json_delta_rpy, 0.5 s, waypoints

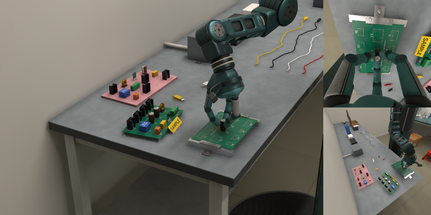R 212 284 56, 4 -5 -100, 76 -65 6, 13, tips 0 -14 152, 13 8 154, -13 8 154. Base. Camera -13 1522 763, 27 -84 -47, -96 -29 -4

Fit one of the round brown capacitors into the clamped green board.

{"arm": {"position": {"x": 0.0, "y": -0.2, "z": -5.7}, "grip": 0.00, "thumb": {"thumb_x": 0.0, "thumb_y": 4.9, "thumb_z": -2.3}, "index": {"index_x": -7.5, "index_y": -4.2, "index_z": -3.6}, "middle": {"middle_x": 7.5, "middle_y": -4.7, "middle_z": -3.7}}, "base": {"forward": -0.1, "left": 0.0, "turn_left": -0.1}}
